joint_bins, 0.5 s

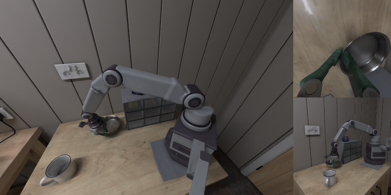R joints -26 70 75 -19 38 26, 461 178 34, 7 -20 -98, 28 -94 21, 4. Camera 43 383 565, 40 -72 -57, -87 -48 0

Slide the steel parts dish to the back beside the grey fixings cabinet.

146 137 102 132 140 104 0
